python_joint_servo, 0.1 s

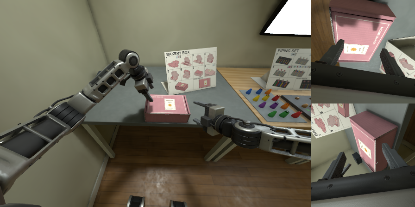R joints 72 65 -106 128 -7 -39 4, 463 -155 924, 79 40 -46, -45 -11 -88, 80. L joints 57 20 -44 83 59 -92 -45, 550 70 953, 21 -35 -91, 98 6 20, 80. Torso joints 421. Base. Camera 121 7 1297, 71 7 -70, 9 -100 0
right.servo_j([1.258, 1.130, -1.846, 2.234, -0.130, -0.688, 0.073])
right.gripper.move(0.080)
left.servo_j([1.003, 0.343, -0.763, 1.455, 1.025, -1.606, -0.785])
left.gripper.move(0.080)
torso.move(0.421)
base.move(0.000, 0.000, 0.000)

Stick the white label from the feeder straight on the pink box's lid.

right.servo_j([1.259, 1.130, -1.846, 2.235, -0.128, -0.689, 0.073])
left.servo_j([0.952, 0.506, -0.685, 1.594, 1.116, -1.654, -0.820])
